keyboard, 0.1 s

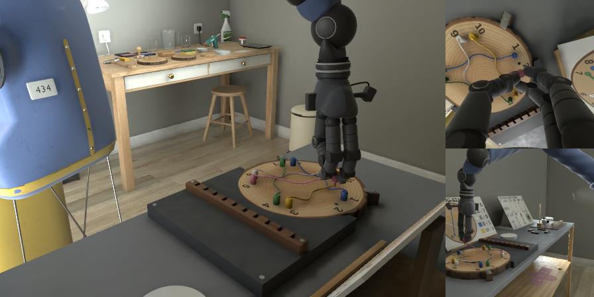R 206 324 676, 6 99 -10, 17 -11 -98, 0, tips 0 -10 175, 15 16 179, -15 0 174. Camera 397, 0 38 93, 100 1 0

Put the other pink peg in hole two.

> d1 f5 q1
